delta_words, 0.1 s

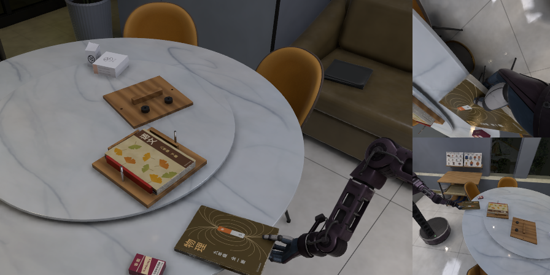R 191 1018 780, -91 1 42, 1 100 0, 6, tips 13 33 104, 16 52 105, 3 52 105, -10 52 102, -23 51 92. Base. Camera 1020, 1 63 77, 100 -2 0

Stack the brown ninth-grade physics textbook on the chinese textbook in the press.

R left 1 up 39 tipaway 0 close 6t506535477i501480491m501491496r501494498l501498500
